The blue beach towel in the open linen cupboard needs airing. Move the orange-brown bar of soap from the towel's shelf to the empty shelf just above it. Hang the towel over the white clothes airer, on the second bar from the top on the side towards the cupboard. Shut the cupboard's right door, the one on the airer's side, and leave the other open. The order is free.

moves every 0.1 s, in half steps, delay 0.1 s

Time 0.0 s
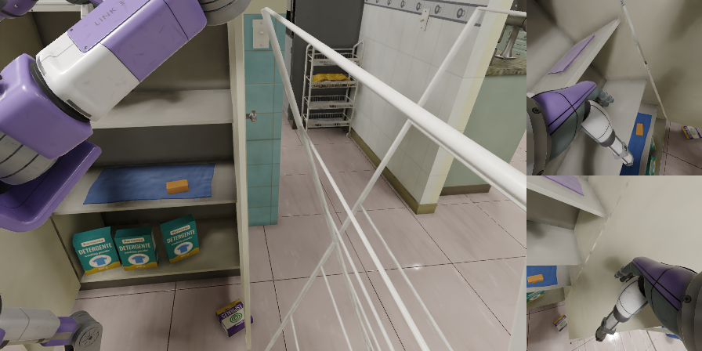C533 R454522441500600500559500581096t515488623i521606624m504606625r487607622e483500365 L385541491500600500440500420096t515512623i521394624m504394625r487393622e310536460

hold
R487508508500498503500 L504504501
R466520522499496504500 L512510501497498500500m500501500r500501500
R448534536498494509500m500499500r500499500 L519516502496496502500t500499500i500501500
R435546544498492513500 L523520502495494504500
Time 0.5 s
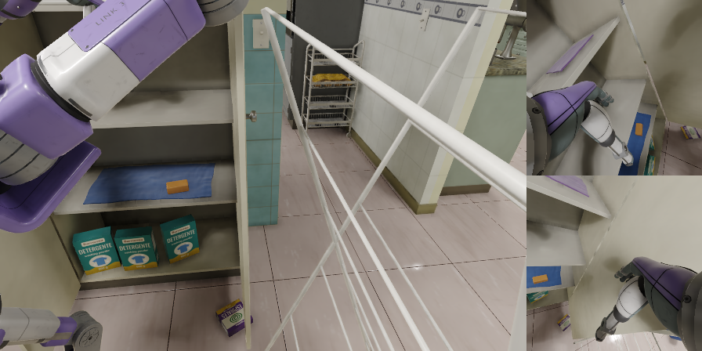C533 R447526445496600499557503582096t515488623i521606624m504606625r487606622e481501370 L387543491499600498442498419096t515512623i521395624m504394625r488394622e312536461

R428554546499490514500t500501500i500499500 L528524503495492504500t500496501i500502501m500502500r500501500
R427558545501488516500t500501500 L532528501496490502500t500498501i500502501m500503500r500503500
R429562542502488517500t500504501i500498501m500498500 L532532501497490500500t500500501i500501500m500501500r500501500
R433568537503488520500t500502501i500498501m500497500r500497500 L532532501498490499500t500499500i500501500m500501500r500502500
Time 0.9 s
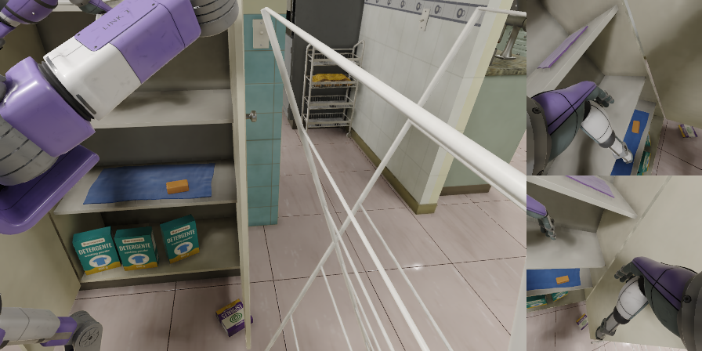C533 R431539455485599498549509587096t515490623i521604624m504605625r487606622e477508381 L394549491498600495448494415096t515510624i521397625m504397625r488396622e318537463

R436576532504488521500t500499500i500500501m500499500r500499500 L534534501498488499500t499500500m500499500r500499500
R445580527506488522500t500501500i500499500m500499500r500498500 L532536501498486499500t500499500m500501500r500501500
R457588518506488525500t500499500i500501500m500501500r500501500 L529538502501486496500r500499500
R467598508510488527500t500501500i500501500m500499500r500500499e528576499 L529540502502486497500i500495499r500501500e505510504
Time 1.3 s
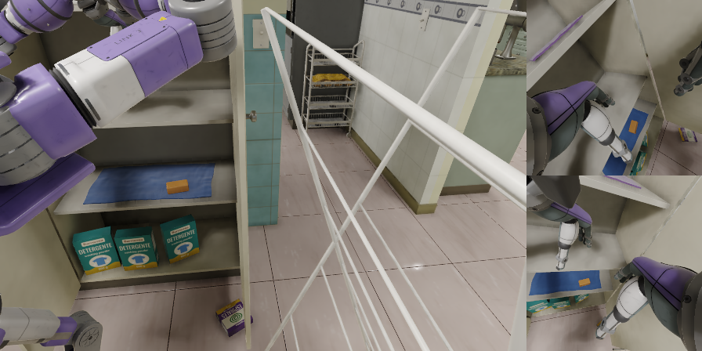C533 R418557461469595499539513591096t515491624i521601626m504603625r488604622e478521387 L401557491500600494456495410094t515508624i521401626m504397625r488396622e322540465

R487600498514488528500t500499500m500501500r500501500 L529538502502486497500i500496499e514514505
R504602485516490529500t500501500m500499500r500499500 L529536502504486495500e516516505
R522598474517492530500t500500501m500501500r500500501 L526538502505488494500t500500501e510518503
R535596463519492532500t500501500m500499500r500499500 L523540502505488494500t500499501i500501500m500501500r500501500
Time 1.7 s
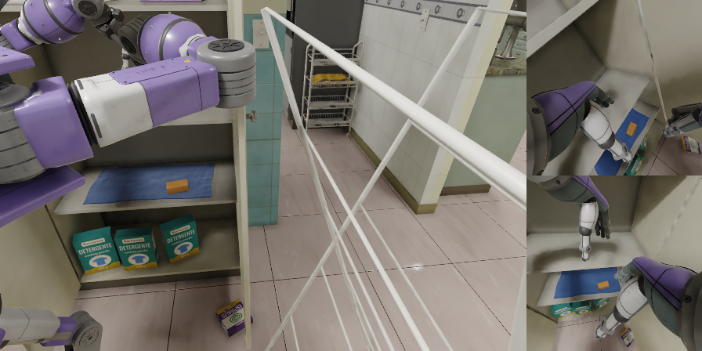C533 R417579459449586507529510595096t515491624i521603625m504603625r488604622e489541379 L407565492504600497466498406096t515509624i521397625m504397625r488397622e325543466

R545592456520494530500 L523542502505488494500
R549582454521498528500i500499500 L523540502506490495500
R553584449522500527500 L522544501505492496500t500497501i500501500m500501500r500501500
R557580447522502527500 L520544503504492495500t500499500
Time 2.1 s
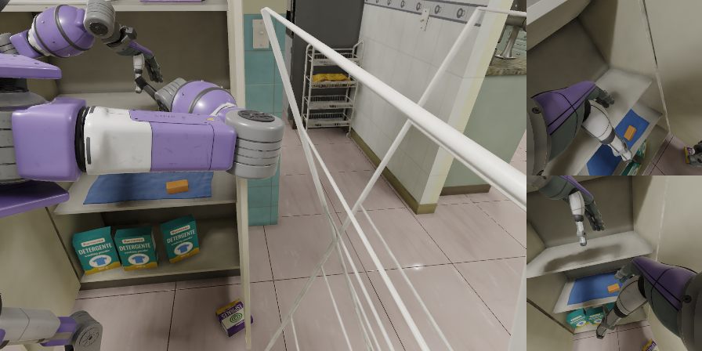C533 R427598449431570519525499597096t515491624i521602625m504603625r488603622e497561355 L412575493508600501473503404094t515508624i521399625m504398625r488398622e328548467

R553576445524506525500 L519542504504492495500t500498500i500502500m500501500
R551580441524510525500m500499500r500499500 L519542504504494495500t500494501i500504501m500502500r500501500
R537574443523512522500 L518534503t500499500i500501500m500501500
R525572444520516517500 L515530504503498500500t500502500i500499500
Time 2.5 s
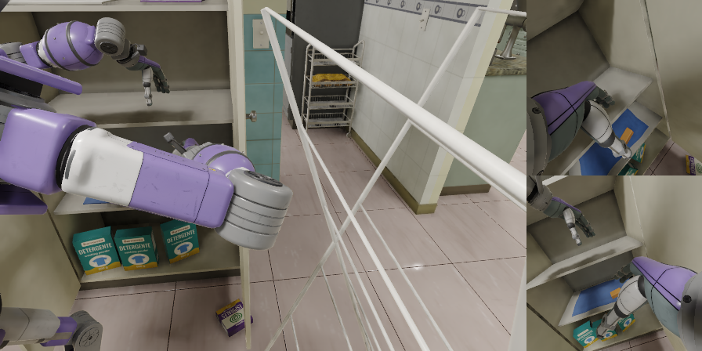C533 R437614437422552535533487594096t515491624i521602625m504602625r488602621e496574332 L417583493511599503478506403087t515503625i521402626m504400625r488399622e331553467

R512566447516518512500t500501500i500499500 L510526503t500502499m500501500r500501500
R501562448513520510500 L510522503501500498500
R490558453511522506500 L509520502
R483554455508522503500t501500500m500499500 L509518502i500501500r500501500e504500501
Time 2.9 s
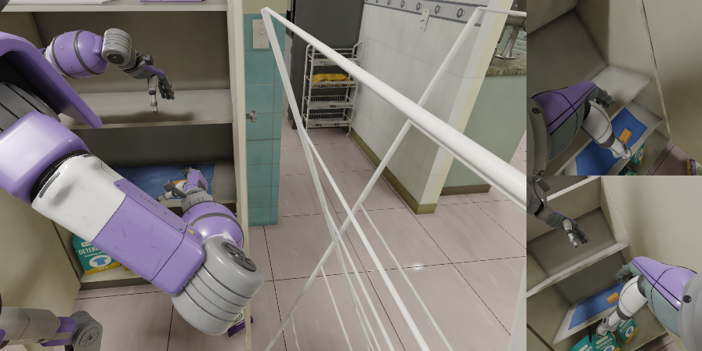C533 R438627427425542551547479586094t515493624i521601625m504602625r488602621e481591313 L419589494512599505478507403089t515505624i521400626m504401625r488400621e333556466

R481546461503520502500 L508516503
R482536471502516501500t499500500 L506514502
R489518484t499500500
hold
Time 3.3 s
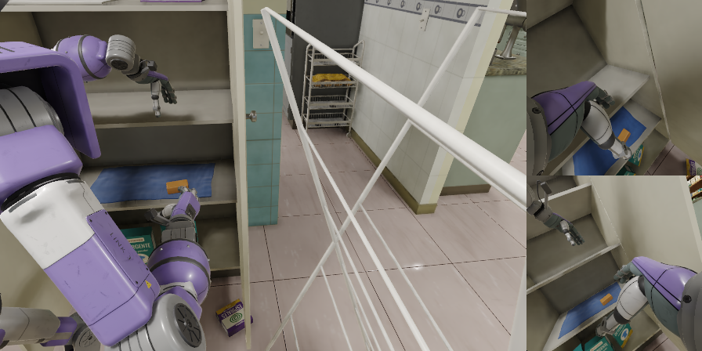C533 R435634421431541560556478580093t515493624i521601625m504601625r488602621e467599303 L420591494512599505478507403089t515505624i521401626m504401625r488401621e334556466

hold
hold
R499502502 L500500500
R500506500 L500506500e500514500
R500514500 L500516500e501530498
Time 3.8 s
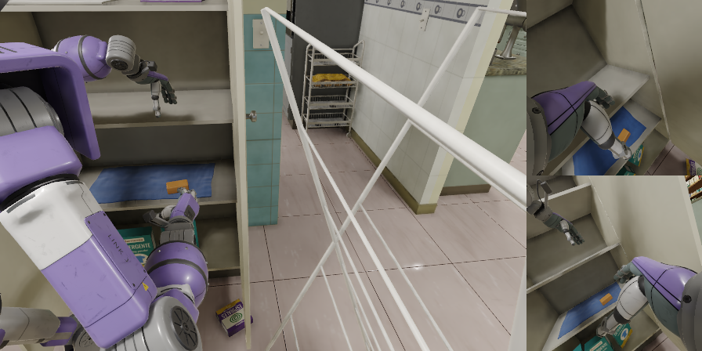C533 R435634421431541560556478580094t515493624i521601625m504601625r488602621e467599303 L420592494512599505478507403089t515505624i521401626m504401625r488401621e334557466

R498520499e498520499 L500522500e503542500
R498526499e498526499 L500526500e503546500
R500532500e500532500 L501532498e504550501
R500536500e500536500 L500538500e504554501
